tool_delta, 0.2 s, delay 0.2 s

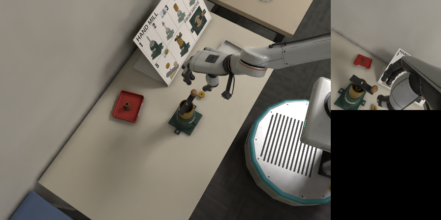R 87 1084 514, -8 100 -2, -83 -6 55, 42, tips 21 35 176, 34 98 178, 9 98 178, -14 57 93, -30 56 85. Camera 2119, -3 94 35, 100 3 0

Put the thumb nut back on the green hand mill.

R438493561498497516501t500500500i500500500m500500500r500501500l501500500
